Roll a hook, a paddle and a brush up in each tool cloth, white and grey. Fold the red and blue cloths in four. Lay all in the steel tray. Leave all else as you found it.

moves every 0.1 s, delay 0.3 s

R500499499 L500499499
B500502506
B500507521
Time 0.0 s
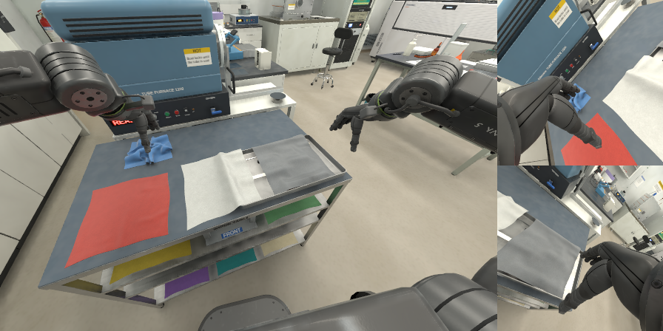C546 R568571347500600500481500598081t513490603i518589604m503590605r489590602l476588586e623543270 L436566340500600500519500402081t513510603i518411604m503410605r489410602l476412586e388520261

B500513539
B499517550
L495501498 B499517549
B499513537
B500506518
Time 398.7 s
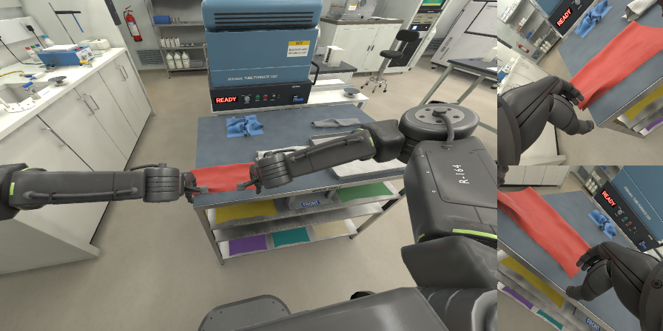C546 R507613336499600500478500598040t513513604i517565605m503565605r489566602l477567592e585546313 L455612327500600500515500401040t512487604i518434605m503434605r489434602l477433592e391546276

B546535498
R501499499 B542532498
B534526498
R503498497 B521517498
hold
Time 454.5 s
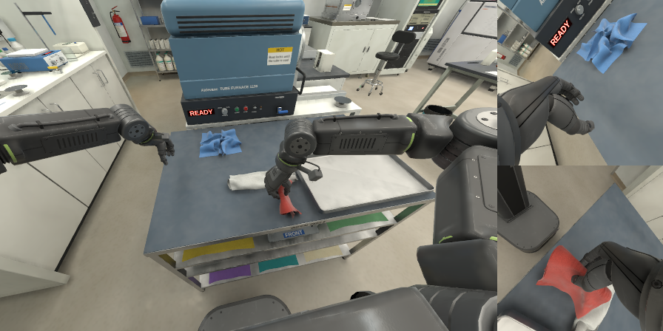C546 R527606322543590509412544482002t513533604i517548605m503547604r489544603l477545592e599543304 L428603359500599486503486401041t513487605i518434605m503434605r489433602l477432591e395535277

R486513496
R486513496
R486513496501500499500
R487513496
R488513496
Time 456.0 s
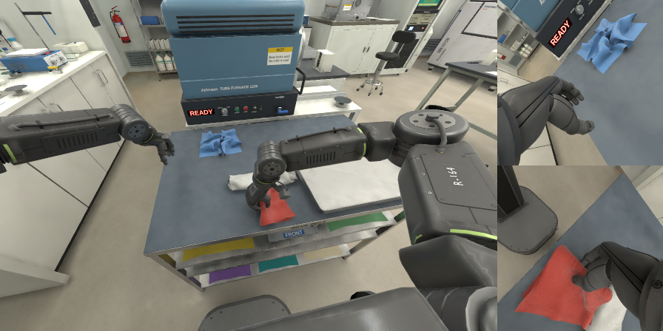C546 R514619319546588509413547483002t513533604i517548605m503547604r489544603l477545592e584549314 L429603359500599486503486401041t513487605i518434605m503434605r489433602l477432591e395535277

R495502498499500502500t501510497i500494498m500498500r500500499l500501500e498500501
R495501498499500505500t500501499i500499499m500501500r500505499l500505500e501501499 Le501501501
R495500498499500507500t499494500i500503500m500504500r501507499l500507500
R496499498499500508500t499495501i500502500m500503500
R496500498498500508500t499490501i500508500m500507500r500508500l500507500
R496500498498500508500t500495500i500504500m500503500r500504500
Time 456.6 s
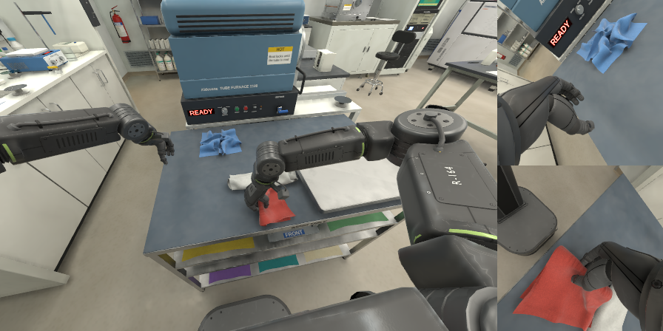C546 R513619319545589509413546483002t513533604i518548605m503548605r489545602l477545592e584549314 L429602359500599486503486401041t513487605i518434605m503434605r489433602l477432591e395535277

R496500499498500508500t500493500i500507500m500507500r500507500l500508500
R496500499499500508500t500498500i500502500m500502500r500502500l500503500
R493500498499500508500t500495500i500505500m500505500r500505500l500506500
R491500497499500507500t500497500i500502500m500502500r500502500l500503500
R489499497499500506500t500496500i500504500m500504500r500504500l500504500
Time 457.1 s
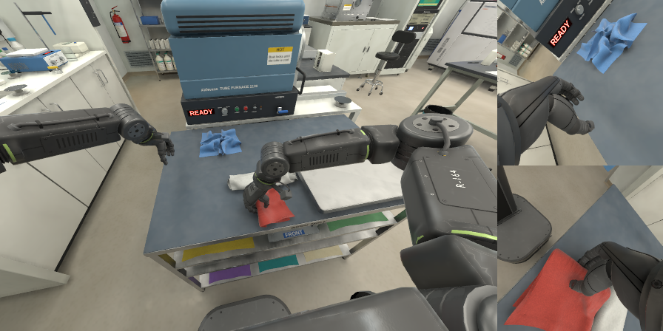C546 R511620319535593507409536481019t512523604i518555605m503555605r490555602l477557592e587550313 L428602359500599486503486401041t513487605i518434605m503434605r489433602l477432591e395535277

R488499497499500506500
R487499497499500506500t501497500i500503500m500503500r500503500l500503500
R487500496499500505500m500502500r500503500
R487499496499500504500r500502500
R487499496t500499500i500501500m500501500l500501500
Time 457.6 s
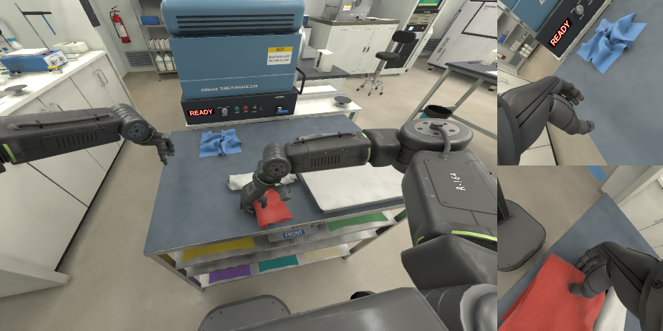C546 R508620318527596506406528481029t512519604i518560605m503560605r490560602l476562592e588552312 L428602359500599486503486401041t513487605i518434605m503434605r489433602l477432591e395535277

R486498496500500502500
R486498496t500499500m500501500
R486498496
R486497497500500502500t500498500i500502500m500502500r500502500l500502500
R488489500e492495504
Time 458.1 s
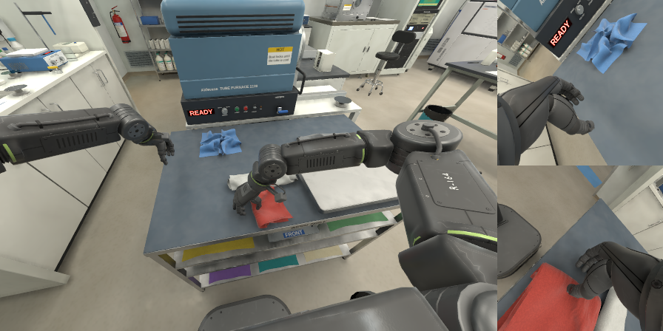C546 R502620317522597504404522481034t513516604i518563605m503563605r490564602l476565592e585554313 L428602359500599486503486401041t513487605i518434605m503434605r489433602l477432591e395535277

R490480503499500503500t500498500m500502500r500502500l501502500e495491502 Le501500501
R491473506499500503500e498488501
R492471507499500503500l500501500e497488501
R494477505
hold
